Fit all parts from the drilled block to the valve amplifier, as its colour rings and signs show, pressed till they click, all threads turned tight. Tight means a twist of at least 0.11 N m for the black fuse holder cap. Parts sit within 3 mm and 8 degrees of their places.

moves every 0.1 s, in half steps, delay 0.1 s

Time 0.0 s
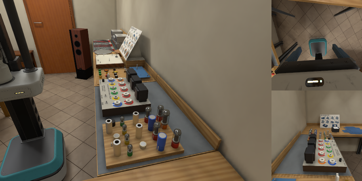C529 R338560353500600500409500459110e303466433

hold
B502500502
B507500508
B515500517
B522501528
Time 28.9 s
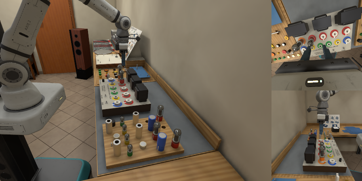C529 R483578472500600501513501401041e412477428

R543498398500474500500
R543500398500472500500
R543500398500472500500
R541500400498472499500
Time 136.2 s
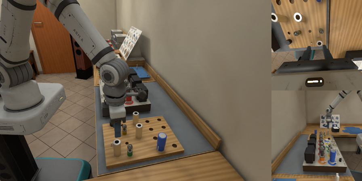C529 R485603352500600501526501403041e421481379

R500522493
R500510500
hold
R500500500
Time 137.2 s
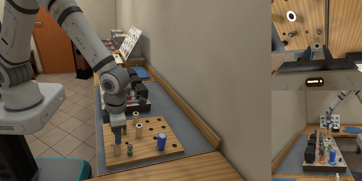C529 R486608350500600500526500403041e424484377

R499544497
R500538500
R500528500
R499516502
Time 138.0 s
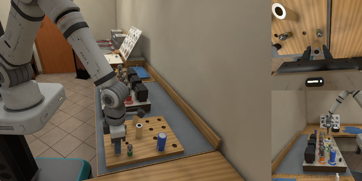C529 R485619350500600500525500403041e430489374

R500500500500500500500
hold
hold
hold
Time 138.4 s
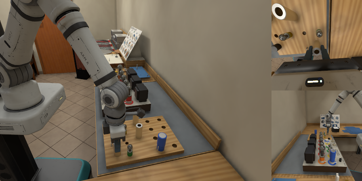C529 R485619350500600500525500403028e430489374

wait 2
R499478502
R499452504
R497428515
R494418527
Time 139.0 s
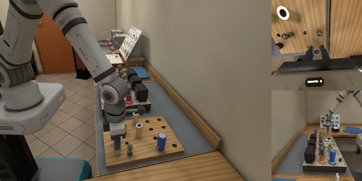C529 R485614350500600500525500403027e427486375

R492414548
R489418565
R486432580
R485444589
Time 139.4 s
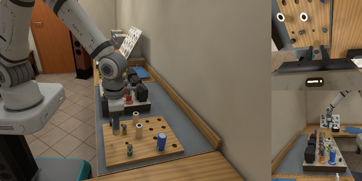C529 R484597359500600500525500403027e416477384

R484456598
R483466602
R482474604
R482480604
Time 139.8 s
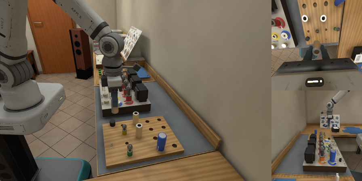C529 R480587380500600500525500403027e407471394

R484486605
R485492608
R485494608
R483496607
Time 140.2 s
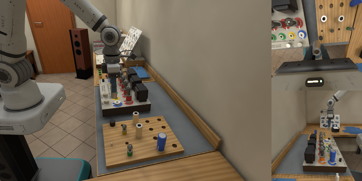C529 R477583402500600500525500403027e401469401

R483498607
R485500608
R485502608
R485502608
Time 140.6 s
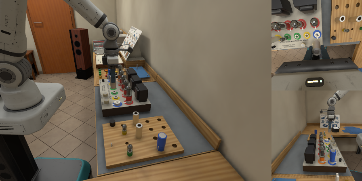C529 R473583425500600500525500403027e399469408

R485502608
R485502608
R485502604
R485504596
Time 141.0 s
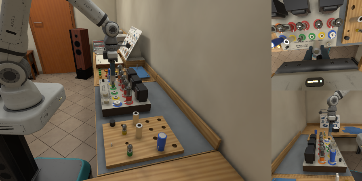C529 R469583448500600500525500403027e400470416

R488506581
R492506565
R496510538
R499512516
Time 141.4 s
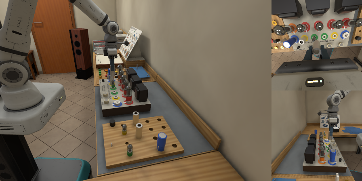C529 R466584466500600500525500403027e402472423

hold
R500502500
hold
hold
R500500500
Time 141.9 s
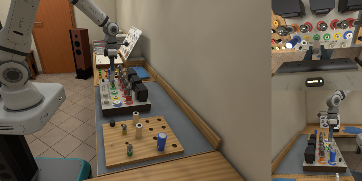C529 R466586468500600500525500403027e403473425

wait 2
R498508499
R498518499498500499500
R500530500
R501536503
R500540500
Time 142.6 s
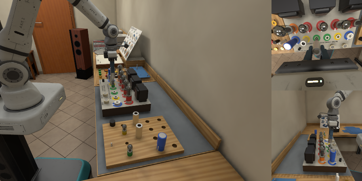C529 R466590468500600500525500403027e405474426

R500540500
R500538500
R500540500
R500540500
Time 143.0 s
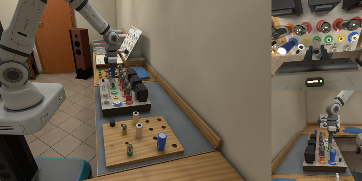C529 R466598468500600500525500403027e409476429

R498538499
R500528500
R500520500
R500514500
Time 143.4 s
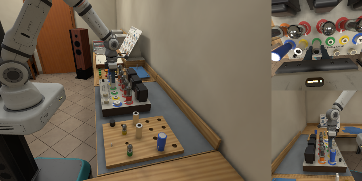C529 R466606468500600500525500403027e413479432

R500516500
R500516500
R500516500
R500524500
